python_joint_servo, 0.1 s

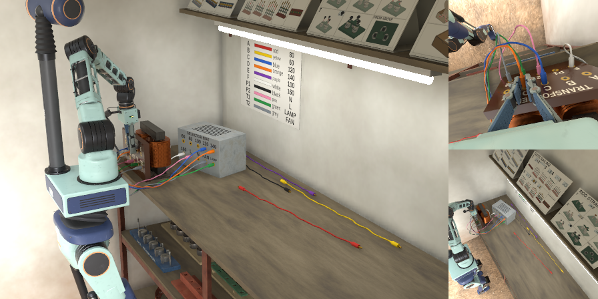R joints -86 43 -36 94 26 51 41, 304 462 130, 7 -1 -100, -1 100 -1, 12. Torso joints 423. Base. Camera -511 -1988 966, 43 84 -31, 89 -46 -1
arm.servo_j([-1.502, 0.744, -0.624, 1.637, 0.454, 0.888, 0.718])
arm.gripper.move(0.012)
torso.move(0.423)
base.move(0.000, 0.000, 0.000)

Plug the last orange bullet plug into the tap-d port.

arm.servo_j([-1.485, 0.753, -0.628, 1.625, 0.450, 0.876, 0.707])
arm.gripper.move(0.000)
